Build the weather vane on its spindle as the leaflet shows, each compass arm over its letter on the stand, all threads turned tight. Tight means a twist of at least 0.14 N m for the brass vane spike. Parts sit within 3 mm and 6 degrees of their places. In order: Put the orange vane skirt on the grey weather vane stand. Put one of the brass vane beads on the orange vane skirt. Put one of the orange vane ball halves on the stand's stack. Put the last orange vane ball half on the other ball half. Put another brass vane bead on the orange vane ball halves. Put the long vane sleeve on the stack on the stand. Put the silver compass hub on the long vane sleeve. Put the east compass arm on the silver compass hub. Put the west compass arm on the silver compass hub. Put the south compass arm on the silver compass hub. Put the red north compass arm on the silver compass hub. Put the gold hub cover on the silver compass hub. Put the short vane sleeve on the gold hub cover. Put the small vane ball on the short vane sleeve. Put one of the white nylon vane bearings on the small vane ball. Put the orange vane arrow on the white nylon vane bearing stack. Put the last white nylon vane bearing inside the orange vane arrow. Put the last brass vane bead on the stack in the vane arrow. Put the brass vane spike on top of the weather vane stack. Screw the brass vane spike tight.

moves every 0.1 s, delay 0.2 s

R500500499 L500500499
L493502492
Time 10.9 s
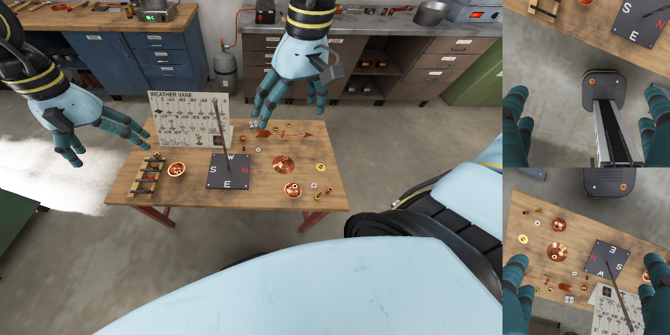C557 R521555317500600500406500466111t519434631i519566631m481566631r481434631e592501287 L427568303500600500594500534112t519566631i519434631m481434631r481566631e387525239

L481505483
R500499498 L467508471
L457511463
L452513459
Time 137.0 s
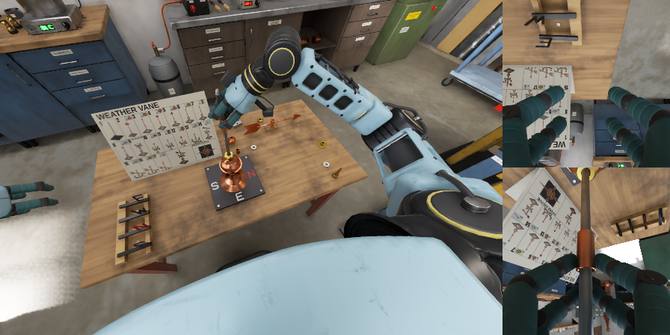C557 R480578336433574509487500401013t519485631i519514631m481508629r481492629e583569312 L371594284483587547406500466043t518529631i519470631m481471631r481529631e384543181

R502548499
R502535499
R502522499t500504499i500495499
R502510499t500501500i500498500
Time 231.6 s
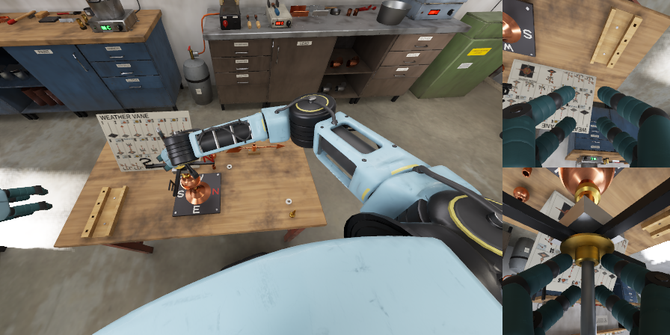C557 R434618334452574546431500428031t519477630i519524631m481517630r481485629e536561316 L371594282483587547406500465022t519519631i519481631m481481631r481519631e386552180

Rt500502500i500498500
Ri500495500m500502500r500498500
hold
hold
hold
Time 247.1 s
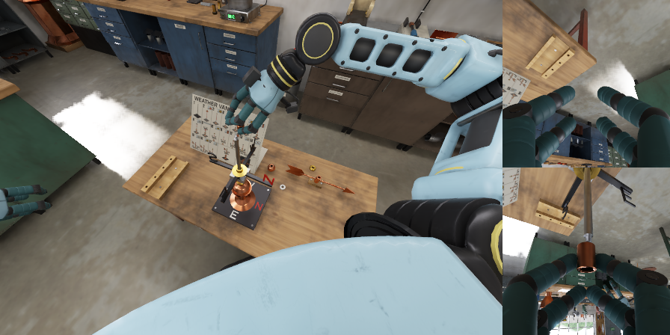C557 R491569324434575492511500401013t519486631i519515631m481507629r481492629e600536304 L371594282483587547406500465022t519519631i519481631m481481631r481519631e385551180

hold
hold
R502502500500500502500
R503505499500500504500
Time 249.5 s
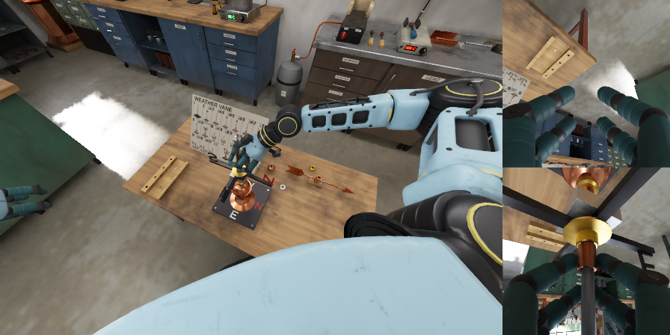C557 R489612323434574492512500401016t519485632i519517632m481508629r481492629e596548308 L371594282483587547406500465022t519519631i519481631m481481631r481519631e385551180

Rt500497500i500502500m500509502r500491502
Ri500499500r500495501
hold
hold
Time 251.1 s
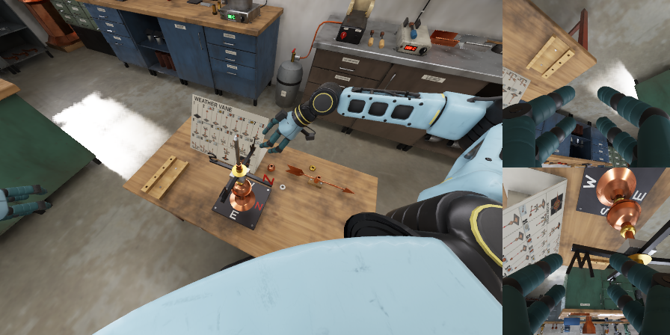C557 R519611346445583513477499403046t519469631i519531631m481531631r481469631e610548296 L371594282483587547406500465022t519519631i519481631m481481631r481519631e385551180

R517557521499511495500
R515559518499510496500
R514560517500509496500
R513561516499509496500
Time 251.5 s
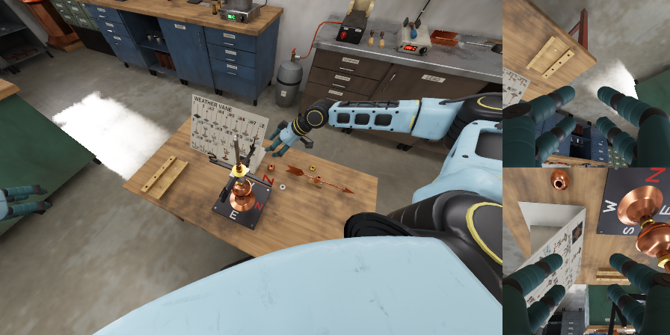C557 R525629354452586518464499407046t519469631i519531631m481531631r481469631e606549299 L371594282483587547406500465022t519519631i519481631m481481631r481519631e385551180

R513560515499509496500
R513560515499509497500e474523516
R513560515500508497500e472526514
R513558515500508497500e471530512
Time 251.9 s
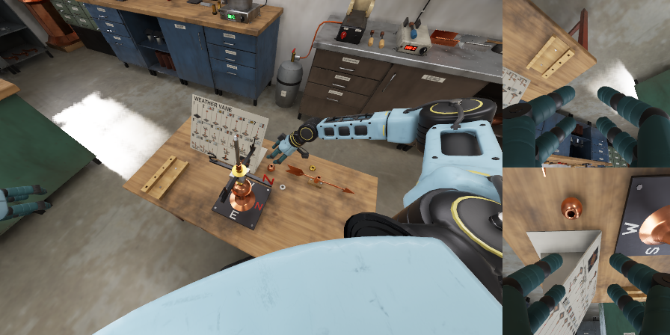C557 R529650360457588521455499411046t519469631i519531631m481531631r481469631e599556305 L371593282483587547406500465022t519519631i519481631m481481631r481519631e385551180

R511550512500507497500
R509539510500506498500
R505523505
R503511502
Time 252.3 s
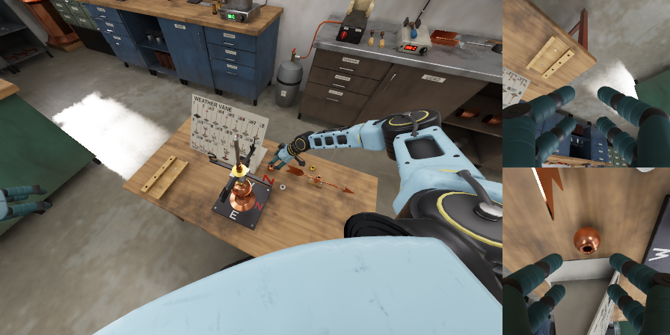C557 R533669365462589523447499415046t519469631i519531631m481531631r481469631e590566309 L371593282483587547406500465022t519519631i519481631m481481631r481519631e385551179

hold
hold
hold
R496511499501500501500
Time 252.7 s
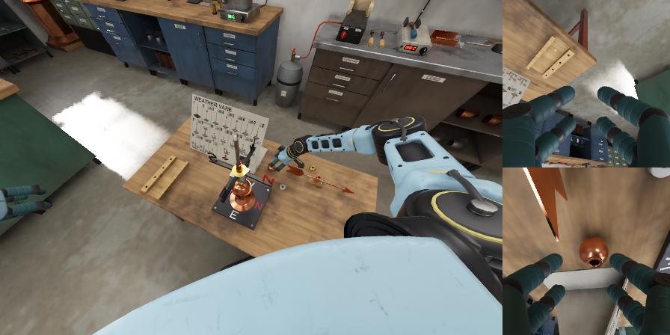C557 R534674366463590524445500416046t519469631i519531631m481531631r481469631e587570309 L371593282483587547406500465022t519519631i519481631m481481631r481519631e385551180

R492522498503500503500
R490528497503500504500
R491526498503501504500t500501500i500499500m500499500r500501500
R494521499t500505499i500493499m500493499r500507499
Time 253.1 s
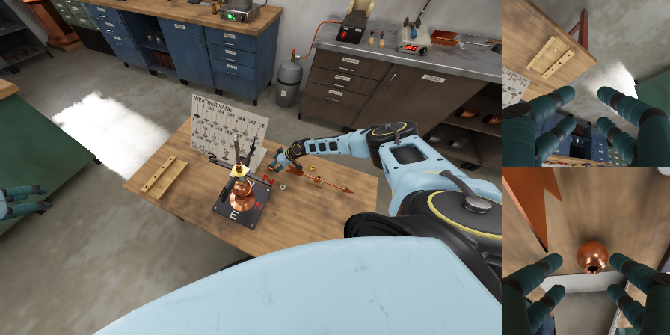C557 R532679366461588525445500416046t519469631i519531631m481531631r481469631e585573309 L371593282483587547406500465022t519519631i519481631m481481631r481519631e385551180

R497516500t500501500i500499500m500499500r500501500
R499510499
R499504499t500499500i500502500
hold
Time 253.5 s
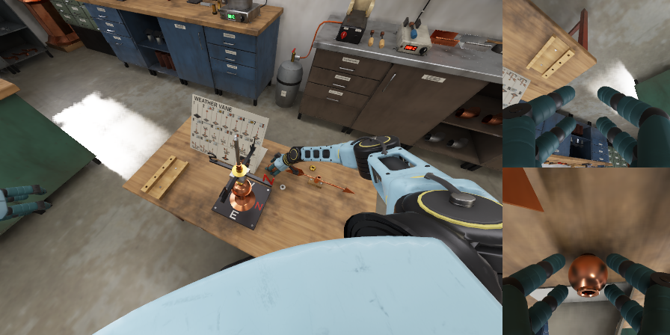C557 R530686366459587527445500417040t519471631i519528631m481528631r481472631e581582306 L371593282483587547406500465022t519519631i519481631m481481631r481519631e385551180

Rt500506500i500494500m500494500r500506500
Rt500512500i500488500m500488500r500512500
Rt500512500i500488500m500488500
Rt500511500i500489500m500489500r500511500
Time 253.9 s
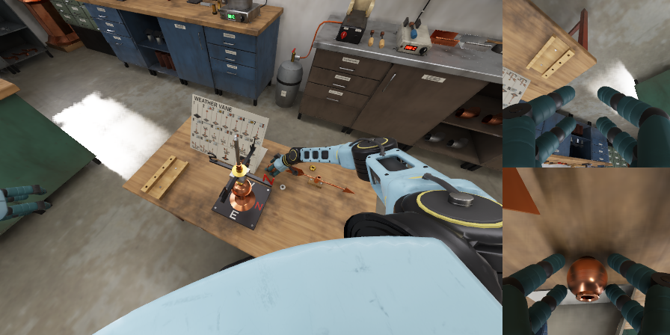C557 R530687366459587528445500417038t519473631i519528631m481527631r481473631e580583306 L371593282483587547406500465022t519519631i519481631m481481631r481519631e385551180

Rt500503499i500495498m500495498r500504499
Rt500506497i500488495m500488495r500511496
Rt500511494i500481491m500481491r500518492
Rm500481492
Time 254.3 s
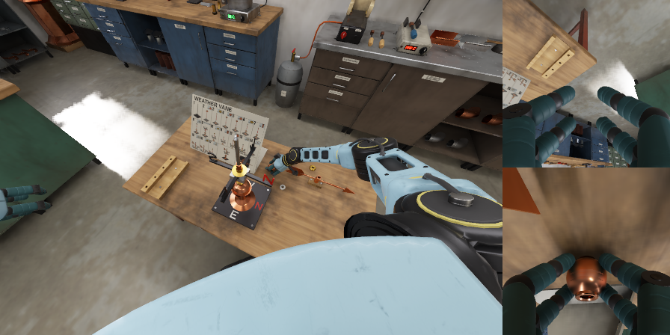C557 R530686366459587528445500417023t519481632i519520632m481520632r481480631e580583306 L371593282483587547406500465022t519519631i519481631m481481631r481519631e385551180

Ri500483493
hold
Rt499510497m500483493
hold
hold
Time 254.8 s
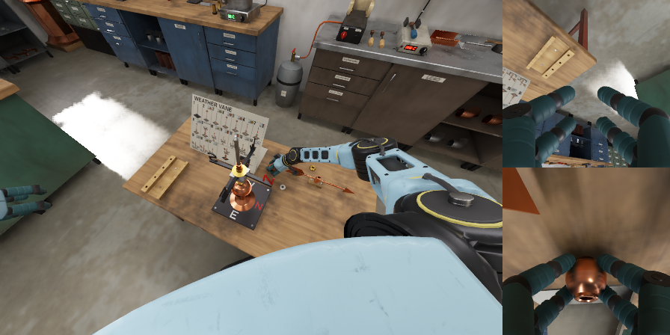C557 R530687366459587528445500417020t519482630i519519630m481518630r481481631e580583306 L371593282483587547406500465022t519519631i519481631m481481631r481519631e385551180

R500486499
R500472498e513473510
R499457495500497500500e520459512
R497450488500495501500e523454509
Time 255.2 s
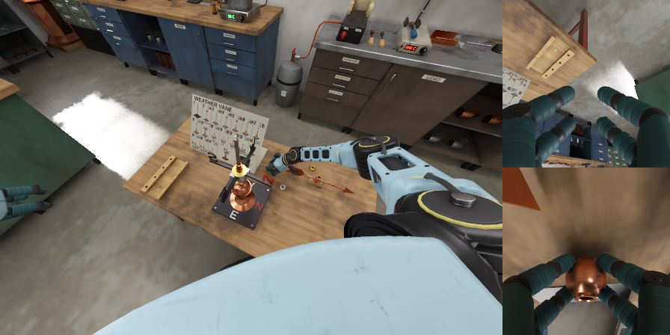C557 R530684366459587528445500417020t519482630i519518630m481519630r481481631e581582306 L371593282483587547406500465022t519519631i519481631m481481631r481519631e385551179

R494444482500492501500e527454503
R492440478500491500500
R491438476499490500500
R491437475499490500500
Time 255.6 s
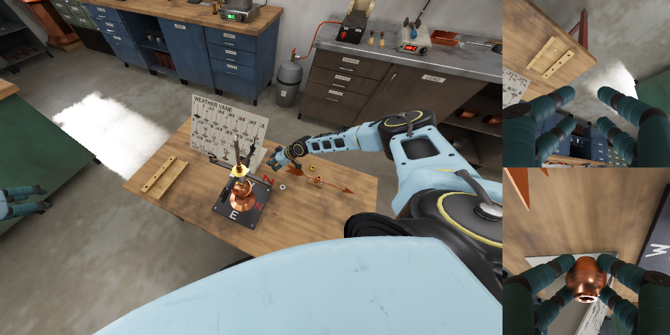C557 R528667362457586526450501413020t519482630i519518630m481519630r481481631e589566310 L371594282483587547406500465022t519519631i519481631m481481631r481519631e385551179

R491437475499489501500
R491437475499489500500e524477483
R490437476499489500500e521480483
R490438476499489500500e519482484
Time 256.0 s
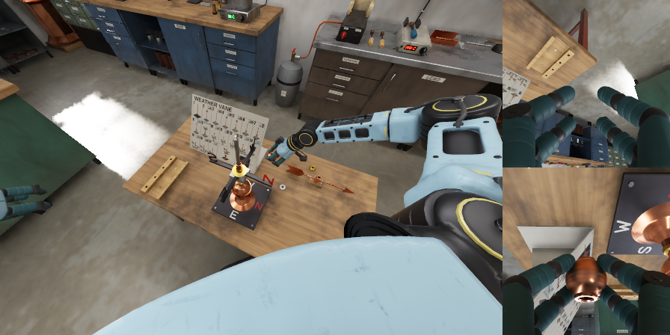C557 R525644354454587520461501408020t519482630i519518630m481519630r481481631e599554305 L371593282483587547406500465022t519519631i519481631m481481631r481519631e385551180

R491438476499489501500e517487483
R491438476500489501500e513488484
R491437476500489500500
R491437476499489500500
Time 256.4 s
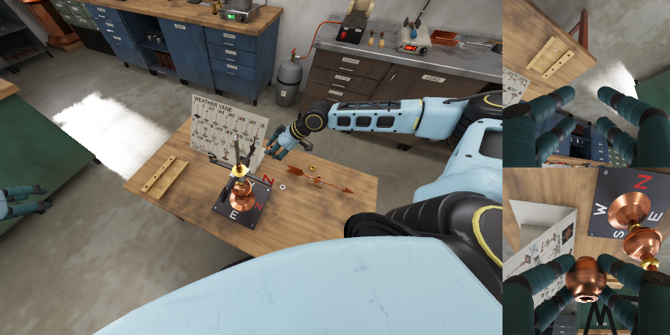C557 R522622346452587514472500404020t519482630i519518630m481519630r481481631e607548299 L371594282483587547406500465022t519519631i519481631m481481631r481519631e385551180

R491437476499489500500
R492438476499489500500
R491438476499489500500
R489439476499488500500
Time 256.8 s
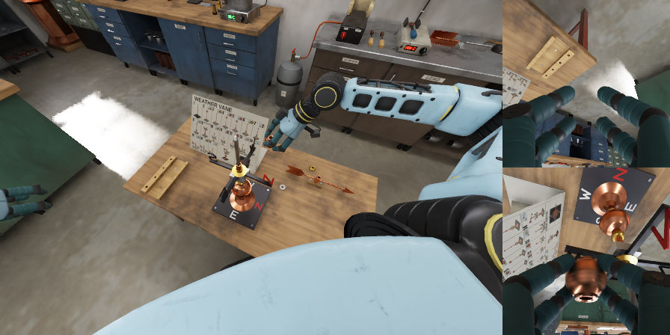C557 R518600337451587508484501401020t519482630i519518630m481519630r481481631e611544294 L371594282483587547406500465022t519519631i519481631m481481631r481519631e385551180

R480442476499488501500e489480510
R469449477500488501500
R456463480500489500500
R447478484499490500500
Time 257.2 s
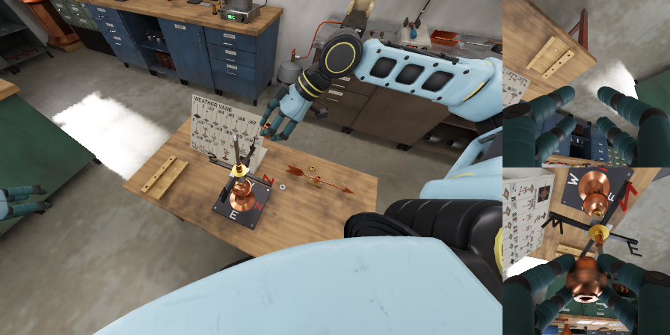C557 R513579329450587501498500400020t519482630i519518630m481519630r481481631e610540295 L371593282483587547406500465022t519519631i519481631m481481631r481519631e385551180

R450491489499492501500
R461498492500495501500
R478500495500497501500
hold
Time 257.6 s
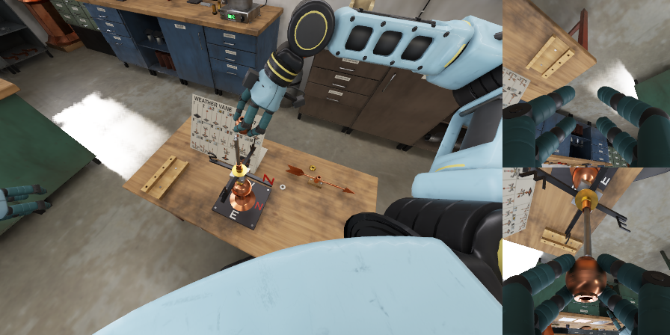C557 R496571324451587495509500400020t519482630i519518630m481519630r481481631e598531305 L371593282483587547406500465022t519519631i519481631m481481631r481519631e385551180

hold
hold
Ri500484494r500518492
R501501500
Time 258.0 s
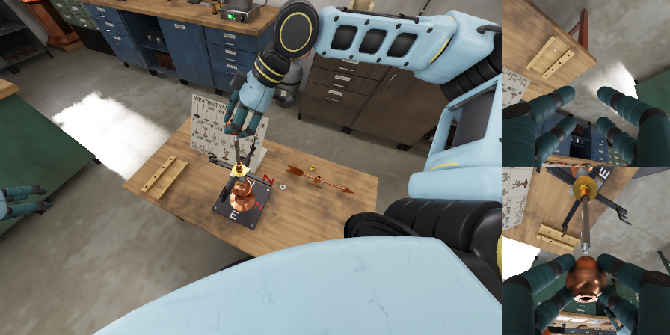C557 R492571323451587494511500401020t519482630i519518630m481519630r481481631e593530308 L371593282483587547406500465022t519519631i519481631m481481631r481519631e385551180

R501504500
R501508499
R501512499e501500500
R501515499
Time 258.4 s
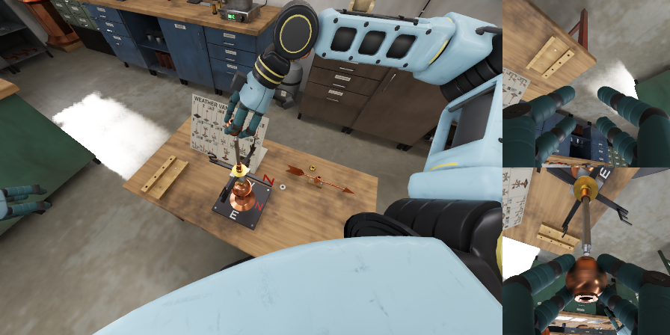C557 R492572323450587494511500401020t519482630i519519630m481519630r481481630e593530308 L371593282483587547406500465022t519519631i519481631m481481631r481519631e385551180

R501518499
R501521499
R501525499
R501531499
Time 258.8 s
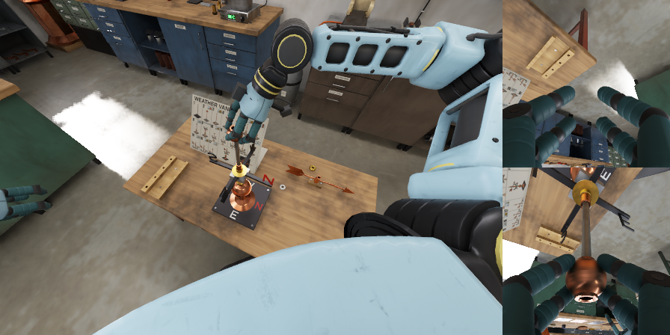C557 R492579323451587494511500401020t519482630i519519630m481519630r481481630e593531308 L371594282483587547406500465022t519519631i519481631m481481631r481519631e385551180

R501539499
R500547500e497513505
R500551499e497513505
R500548499
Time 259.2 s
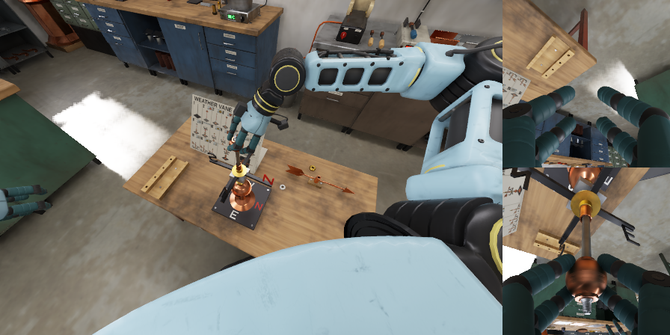C557 R492591323450587494511499401020t519482630i519519630m481518630r481481630e593535309 L371594282483587547406500465022t519519631i519481631m481481631r481519631e385551180

R501537499
R501524500t500507498i500487496m500487496r500513496
R501511499t500502500i500496499m500496499r500505499
Rt500499500i500501500m500501500r500499500
